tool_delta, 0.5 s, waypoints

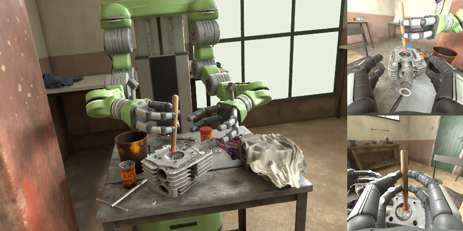R -21 204 620, 85 11 -52, -52 -1 -85, 7, tips 18 -12 146, 18 11 145, -18 11 145, -18 -12 145. L 71 264 706, -76 19 -62, -64 -3 77, 99, tips 19 58 147, 18 -57 147, -18 -59 147, -18 58 147. Base. Camera 398, -3 29 96, 100 9 0

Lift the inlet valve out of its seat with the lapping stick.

R499510497462501522493t500524487i499464476m499466479r499536477 L499500500500500500473t500487500i500516500m500519500r500481500 B500500500
